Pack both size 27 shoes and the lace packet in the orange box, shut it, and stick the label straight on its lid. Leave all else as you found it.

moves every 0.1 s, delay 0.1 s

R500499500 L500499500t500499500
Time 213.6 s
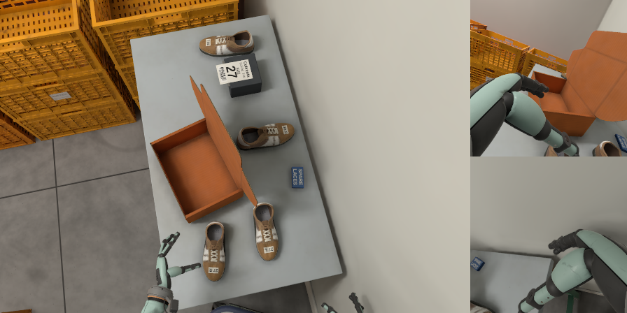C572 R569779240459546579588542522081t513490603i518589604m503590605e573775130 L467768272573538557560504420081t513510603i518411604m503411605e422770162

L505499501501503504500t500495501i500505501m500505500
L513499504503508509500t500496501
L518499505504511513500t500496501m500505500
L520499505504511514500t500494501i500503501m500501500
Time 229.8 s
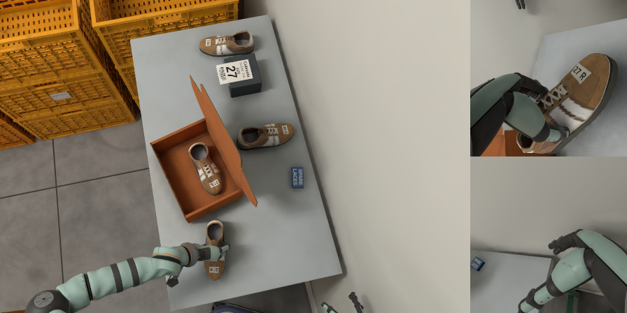C572 R569779240459546579588542522081t513490603i518589604m503590605e573774130 L483798278508592537400508502046t513490605i518431606m503432605e396732236

L505468502
L502487500501500501500
hold
hold
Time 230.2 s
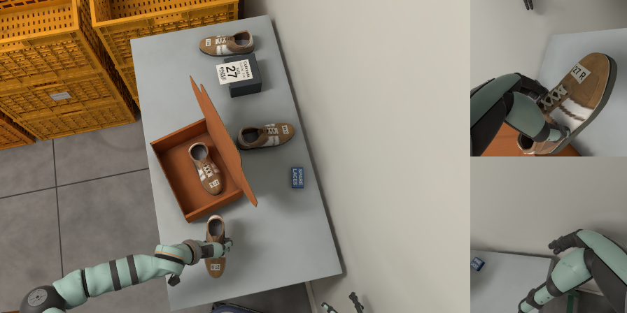C572 R569779240459546579588542522081t513490603i518589604m503590605e573774130 L485788279504592539400504501044t514490605i517432605m503434605e395727238

L502487500501500502500t501468491i500520496m501510498
L504474503502499504500
L505467511502497505500
L503466520502495505500
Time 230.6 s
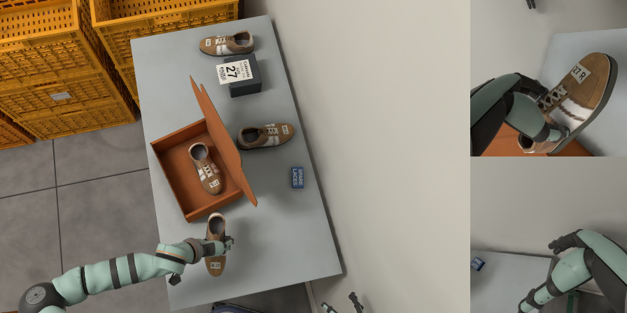C572 R569779240459546579588542522081t513490603i518589604m503590605e573774130 L485781280500591541400500500044t513490605i518432605m504434605e396724240

L496473530501493503500
L489482537499490501500
L482492541498488498500
L478499541497488495500
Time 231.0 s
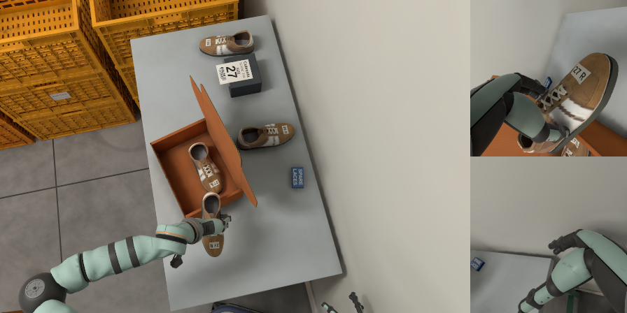C572 R569779240459546579588542522081t513490603i518589604m503590605e573774130 L482772295492591540401497487044t513490605i518432605m504433605e398718245

L477502541497487494500
L476503541498487494500
L477502541500488494500
L478500541501489495500
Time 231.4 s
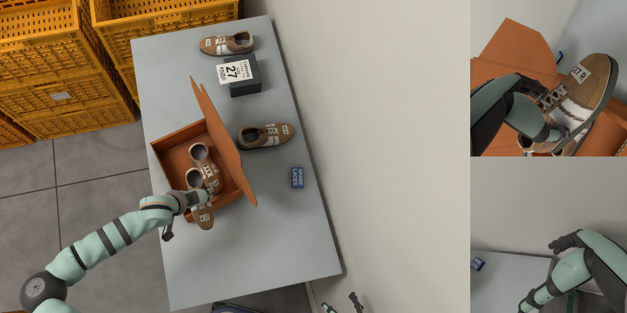C572 R569779240459546579588542522081t513490603i518589604m503590605e573774130 L472774314493594534405504469044t513490605i518432605m504433605e399717246

L480498542502490497500
L483498540503491498500
L489505528503493500500
L494515515503496501500
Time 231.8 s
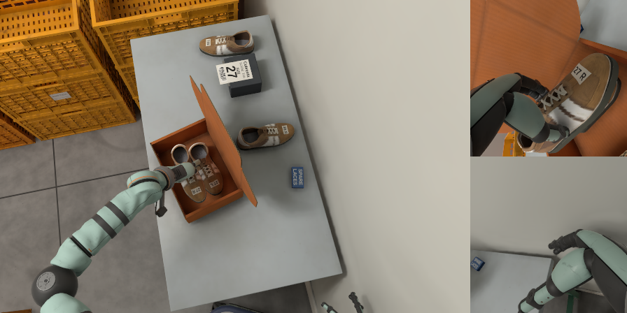C572 R569779240459546579588542522081t513490603i518589604m503590605e573774130 L463775331493593535411510456044t513490604i518432605m504433605e403720249

L497527505
L497535499
L496536496
L497533496
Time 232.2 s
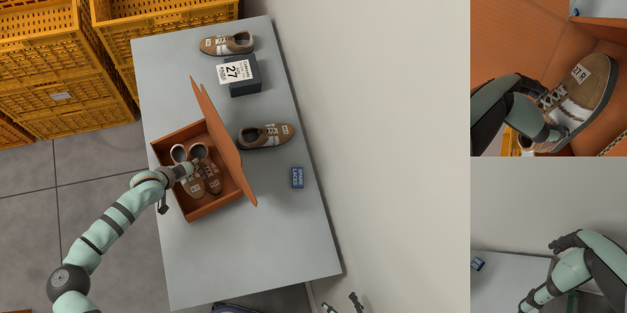C572 R569779240459546579588542522081t513490603i518589604m503590605e573774130 L461788334491593536412510454044t513490604i518432605m504433605e407727249

L498529497
L498525497
L498522497
L499518497t502475495i499515497m500508498
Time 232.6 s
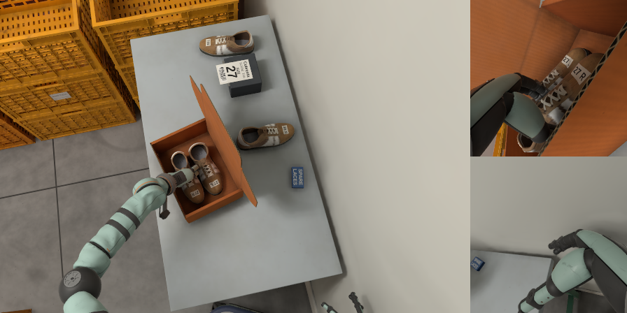C572 R569779240459546579588542522081t513490603i518589604m503590605e573774130 L460802333491593537412510454044t513490604i518432605m504433605e411735248

L499510498t501492499i500505499m500503499
Lt500501500i500499500m500499500
L500498499t500501500i500499500m500499500
Lt500501500i500499500m500499500
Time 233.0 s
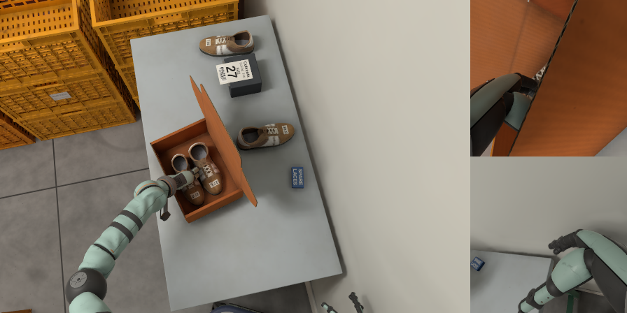C572 R569779240459546579588542522081t513490603i518589604m503590605e573774130 L459806333491593537412510454049t513493604i518430605m504432605e413738247

Lt500501500i500499500m500498500
Lt500504500i500495500m500495500
Lt500509500i500489500m500488500
Lm500491500
Lt500503500i499496500m500495500
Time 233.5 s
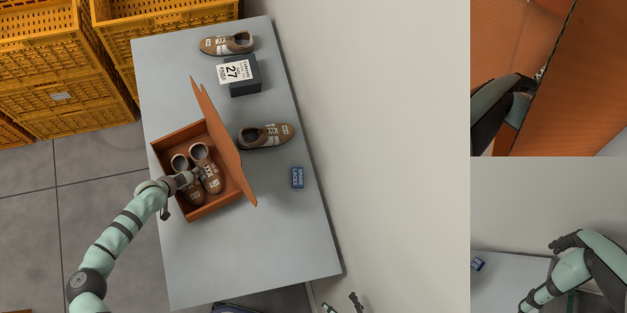C572 R569779240459546579588542522081t513490603i518589604m503590605e573774130 L459806333491593537412510454065t513500605i518421605m504423606e413738247

Lt500499500i499501500
Lt500498500m500501500
Lt500498500i500502500
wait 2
R497497512498497500500t500502501i500498501m500497500 L502476499500499498500
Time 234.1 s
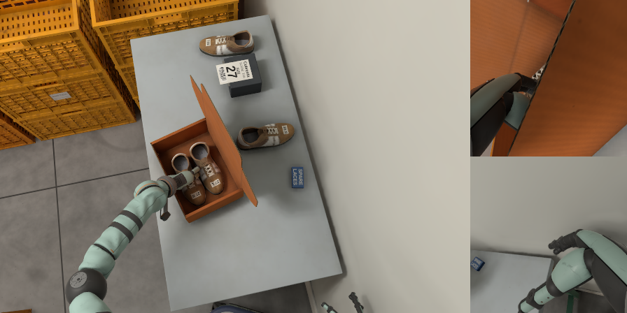C572 R569779240459546579588542522081t513490603i518589604m503590605e573774130 L459806333491593537412510454066t513500605i518422605m504422605e413738247

R493496526496494499500t500508501i500492501m500492500 L505455500500497496500e482473504
R492495531496493499500t500511501i500489501m500488500 L511451503500495493500
R493495531496493499500t500513500i500488500m500488500e513506543 L517456505500493489500
R493494530496494498500t500504500i500499500m500499500e519502544 L519465505500492486500
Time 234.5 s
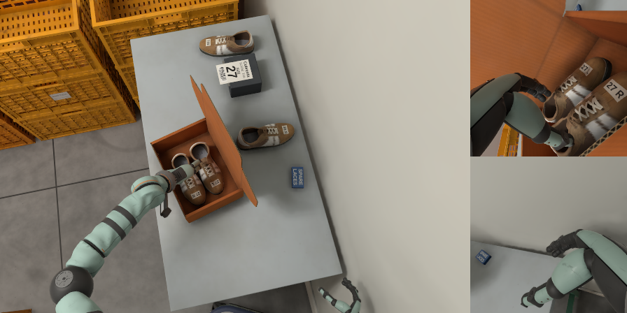C572 R566778251453550573587542527068t513499605i518579606m503580605e574778143 L463789334497593537416517449065t513500605i518422605m504422605e408730249

R494494530496495497500t500515500i500491500m500496500e512500543 L518474503499491485500t500497500i500503500m500503500
R494493530496495497500t500503500i500497500m500496500e508497543 L515479501499490485500t500495500i500505500m500505500
R494492530496495496500t500512500i500493500e513493543 L510480499499490485500i500505500
R494492530496496494500t500497500i500501500e510492543 L504478496499490485500i500502500m500501500
